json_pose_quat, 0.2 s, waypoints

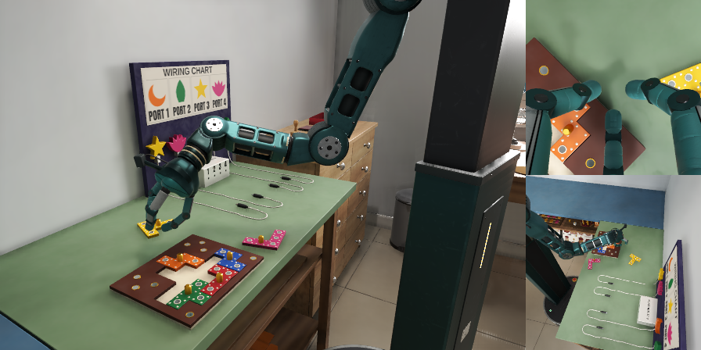R 366 428 83, 27 43 -86, 57 -79 -21, 30, tips 0 -23 153, 20 12 153, -20 12 153. Base. Camera -333 734 444, 70 -64 -33, -67 -74 0
{"arm": {"position": [0.366, 0.428, 0.083], "rotation": [0.174, -0.926, -0.272, -0.196], "gripper": 0.030, "thumb": [0.000, -0.023, 0.153], "index": [0.020, 0.012, 0.153], "middle": [-0.020, 0.012, 0.153]}, "base": [0.000, 0.000, 0.000]}

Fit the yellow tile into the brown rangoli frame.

{"arm": {"position": [0.459, 0.397, 0.073], "rotation": [0.153, -0.976, -0.040, -0.149], "middle": [-0.020, 0.011, 0.153]}}
